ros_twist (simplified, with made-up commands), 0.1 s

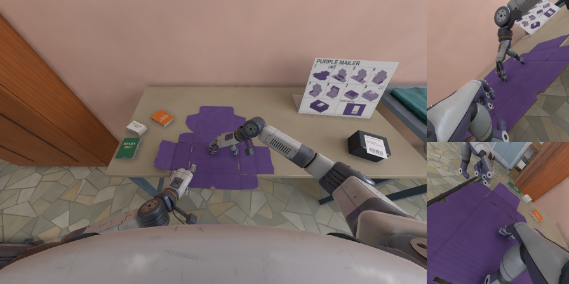R 491 -51 795, 1 2 -100, 9 100 2, 96, tips 15 -11 123, 21 106 124, 4 110 125, -13 107 122, -28 104 102. L 344 94 819, 37 -13 -92, -86 32 -39, 30, tips 16 -16 107, 16 -78 107, 6 -44 74, -10 -40 66, -21 -39 60. Base. Head 0 54. Camera 121 0 1403, 58 0 -81, 0 -100 0

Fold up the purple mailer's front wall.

right_twist: {linear: {x: 0.000, y: 0.000, z: 0.000}, angular: {x: 0.00, y: 0.00, z: 0.00}}
right_gripper: {position: 0.090}
right_thumb: {thumb_x: 0.000, thumb_y: 0.000, thumb_z: 0.000}
right_index: {index_x: 0.000, index_y: 0.000, index_z: 0.000}
right_middle: {middle_x: 0.000, middle_y: -0.013, middle_z: 0.001}
right_ring: {ring_x: 0.000, ring_y: 0.000, ring_z: 0.000}
right_little: {little_x: 0.000, little_y: 0.000, little_z: 0.000}
left_twist: {linear: {x: -0.026, y: -0.071, z: -0.019}, angular: {x: -0.07, y: -0.03, z: 0.30}}
left_gripper: {position: 0.030}
left_thumb: {thumb_x: 0.000, thumb_y: 0.000, thumb_z: 0.000}
left_index: {index_x: 0.000, index_y: 0.000, index_z: 0.000}
left_middle: {middle_x: 0.000, middle_y: 0.000, middle_z: 0.000}
left_ring: {ring_x: 0.000, ring_y: 0.000, ring_z: 0.000}
left_little: {little_x: 0.000, little_y: 0.000, little_z: 0.000}
cmd_vel: {linear: {x: 0.000, y: 0.000}, angular: {z: 0.00}}
head: {pan: 0.00, tilt: 0.00}
